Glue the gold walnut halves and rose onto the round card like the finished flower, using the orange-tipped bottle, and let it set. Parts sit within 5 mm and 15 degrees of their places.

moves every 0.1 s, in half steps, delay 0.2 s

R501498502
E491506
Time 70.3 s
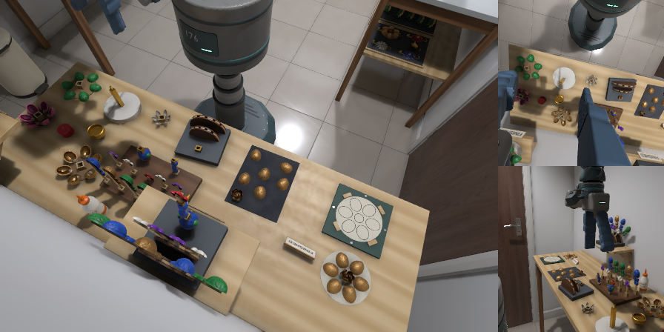C563 R430607390500600499587500451090e468484455

E469520
E437540
E404561
E376579
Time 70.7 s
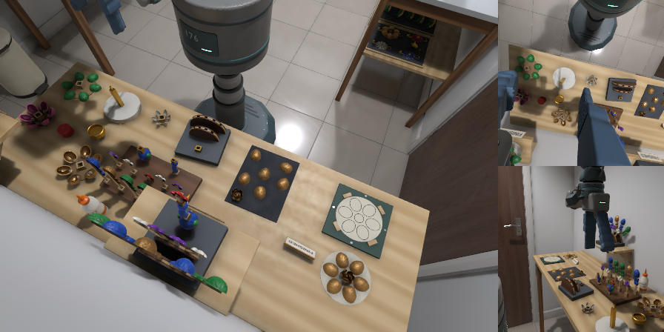C563 R430607390500600499587500451090e468484455

E359590
E354593
E363588
E384574
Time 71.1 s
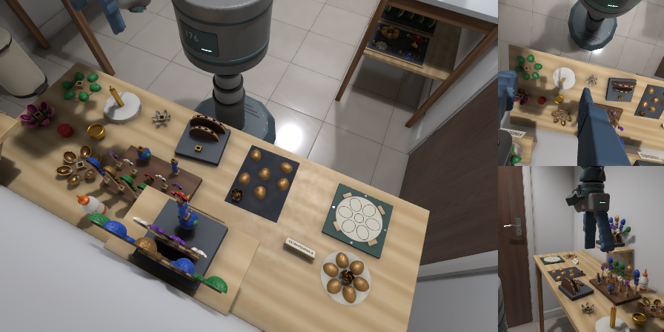C563 R430607390500600499587500450090e468484455

E416554
hold
hold
hold
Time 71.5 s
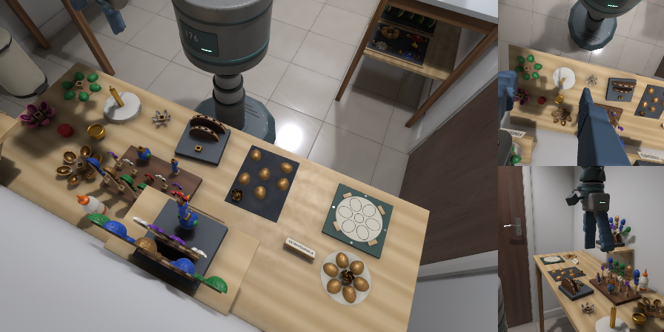C563 R430607390500600499587500450090e468484455

hold
hold
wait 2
R495502487494492510460
R488504470488484523460
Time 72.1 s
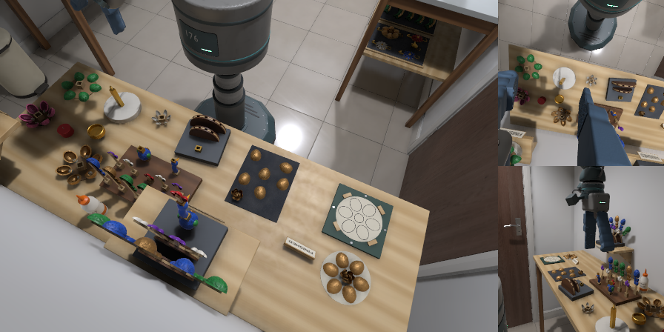C563 R430607390500600499587500450090e468484455

R482508455482476531460
R476510443475470535464
R473510428468466533500
R474510420464466528500
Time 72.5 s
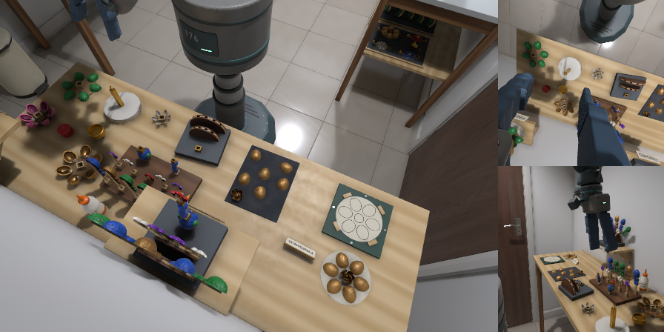C563 R427608384486599491591509459061e470483454

R476510413457470520500
R474508410453472511500
R478506421458476504500
R485504438467478499500
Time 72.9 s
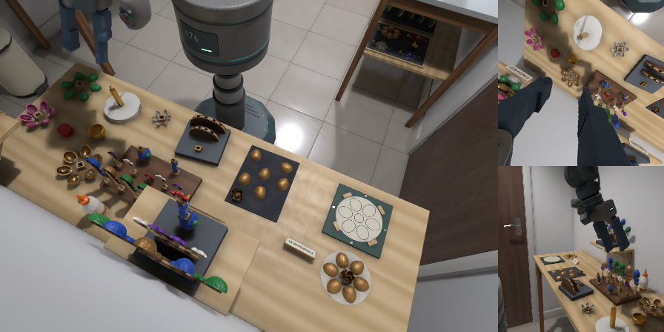C563 R422611367472588462595520478048e468485450

R491502446472480495500
R489504439472474493500
R489508426472464490500
R490512422475454487500
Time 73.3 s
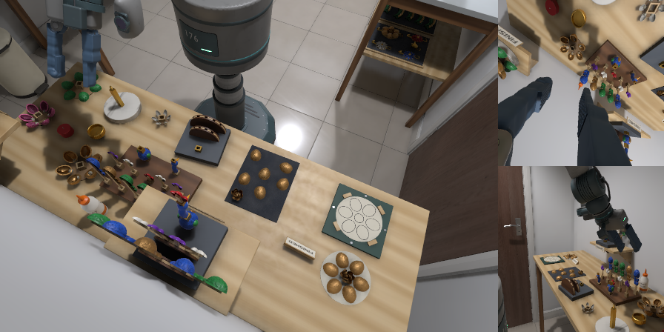C563 R418612352481576437598517489048e461488442

R493512426480450485500
R494512434485446487500
R495512438490444488500
R492512442497444492500
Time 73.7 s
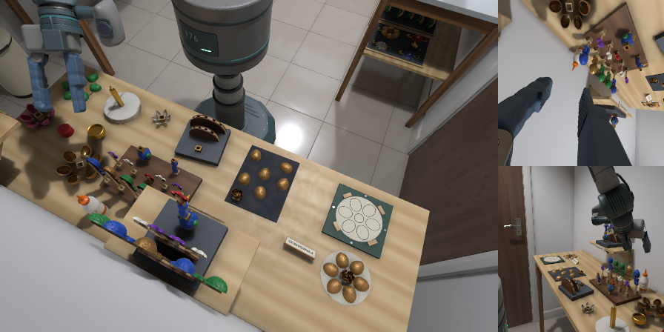C563 R416615335509564424598508518048e446498431

R491512445501446498500
R492518450505446504500
R492526454510448511500
R491536458513454512500
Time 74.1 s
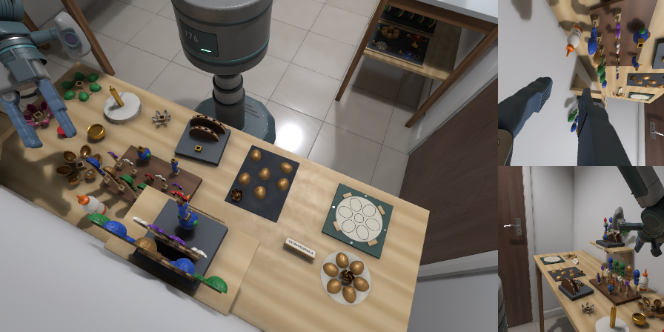C563 R415618322543561433583503556048e432514419

R492546464513464512500
R494554470509474510500
R496556478506482508500
R497552485506488506500
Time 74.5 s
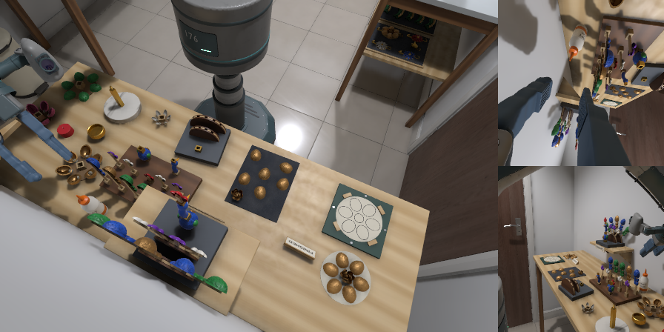C563 R413626313558570457558502581048e426533406

R500542488503492505500
R500526491502496504500
hold
R501498502
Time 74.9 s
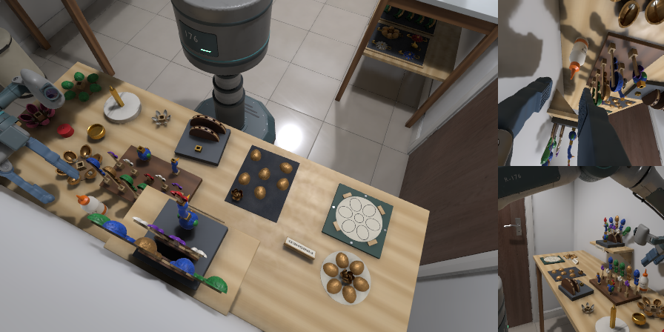C563 R412638309559574467549500587048e424547399

hold
R501498502
hold
hold
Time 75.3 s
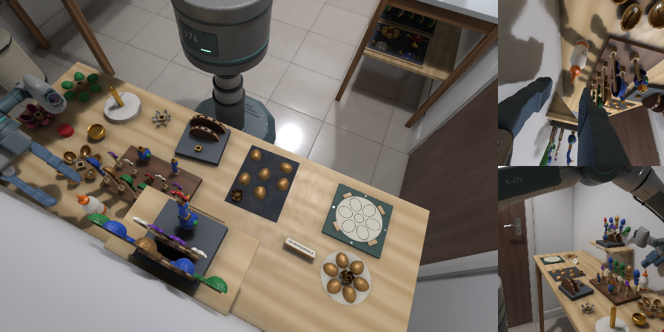C563 R412639309559574468548500588048e424548399

R502496504
hold
hold
R503496501
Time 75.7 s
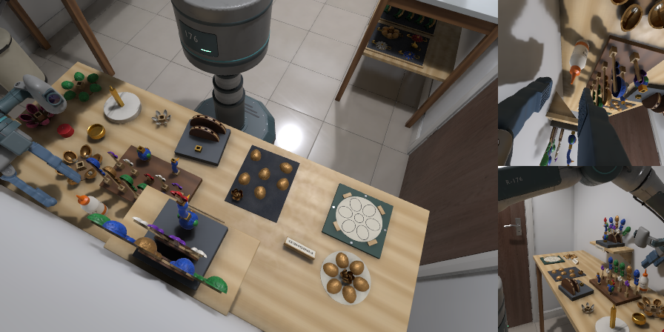C563 R411639309559574468548500588048e424549399

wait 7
R502496504
hold
hold
R504498503
hold
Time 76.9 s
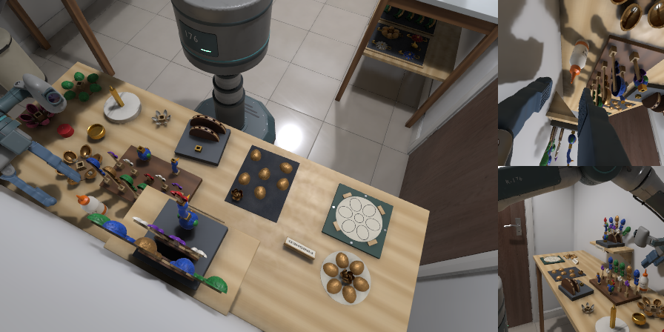C563 R412639309559574468548500588048e424548399

R503500501
R503516501
R505536502
R507548501
R508552498
R510552497
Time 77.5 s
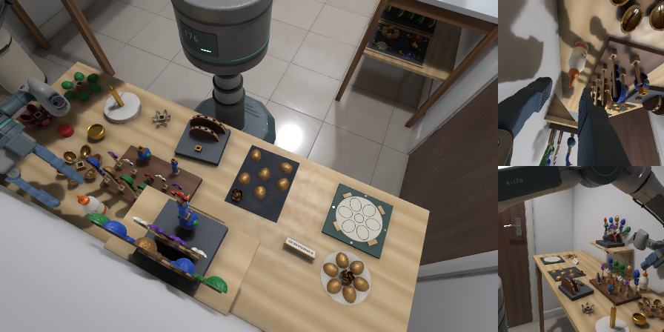C563 R412643309559574468548500588048e424550398

R512552497
R512550497
R512550497
R512544497
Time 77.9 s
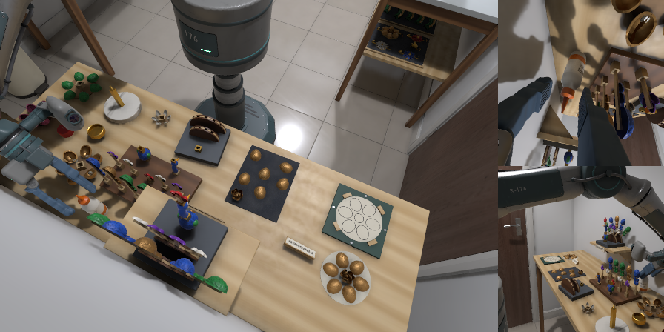C563 R414654308559574468548500588048e423558396

R509532496498500501479
R503516496
R497504495
hold
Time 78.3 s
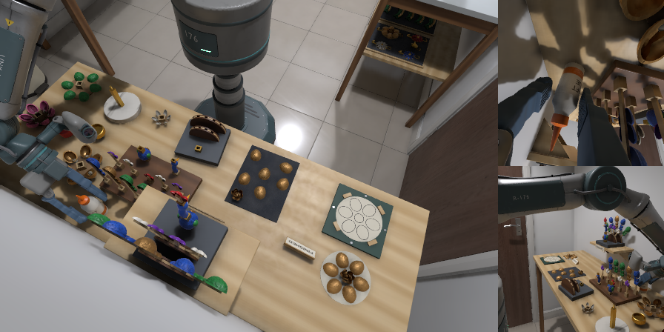C563 R415664307559574468548500588045e424565394

hold
hold
R503498501500500500504
hold
